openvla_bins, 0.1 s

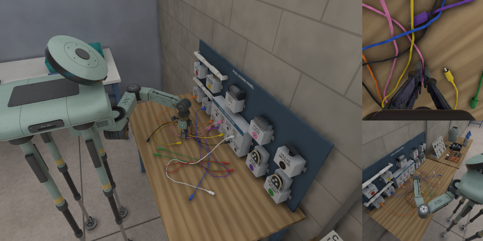R 19 99 1536, 0 77 63, -34 60 -73, 2. Base. Camera 1072, 0 -77 -63

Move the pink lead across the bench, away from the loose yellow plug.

126 118 120 128 128 128 0 128 128 128
